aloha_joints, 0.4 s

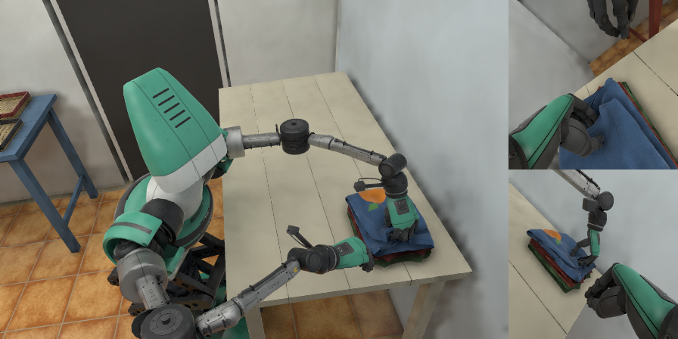R joints 127 47 -111 109 68 -26 38, 609 -30 900, 27 25 -93, 69 63 37, 0, tips 13 42 123, 23 49 125, 4 50 125, -12 50 122, -27 53 109. L joints 109 23 -85 52 96 -75 -33, 698 136 854, -6 27 -96, -49 83 27, 22, tips 15 -25 124, 21 -62 125, 4 -62 125, -13 -62 122, -28 -63 109. Torso joints 128. Base. Camera 606 -648 1751, -29 71 -65, 95 29 -11
[1.895, 0.404, -1.491, 0.906, 1.672, -1.303, -0.582, 0.23, 0.015, -0.025, 0.124, 0.021, -0.062, 0.125, 0.004, -0.062, 0.125, -0.013, -0.062, 0.122, -0.028, -0.063, 0.109, 2.209, 0.826, -1.936, 1.906, 1.189, -0.452, 0.671, 0.00, 0.013, 0.042, 0.123, 0.023, 0.049, 0.125, 0.004, 0.050, 0.125, -0.012, 0.050, 0.122, -0.027, 0.053, 0.109, 0.128, 0.000, 0.000, 0.000]

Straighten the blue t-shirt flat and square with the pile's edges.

[1.892, 0.387, -1.489, 0.884, 1.671, -1.301, -0.588, 0.07, 0.015, -0.033, 0.124, 0.021, -0.054, 0.126, 0.004, -0.054, 0.125, -0.013, -0.054, 0.122, -0.027, -0.055, 0.109, 2.209, 0.826, -1.936, 1.906, 1.190, -0.452, 0.672, 0.00, 0.013, 0.044, 0.122, 0.023, 0.051, 0.126, 0.004, 0.050, 0.125, -0.012, 0.051, 0.122, -0.027, 0.053, 0.109, 0.128, 0.000, 0.000, 0.000]
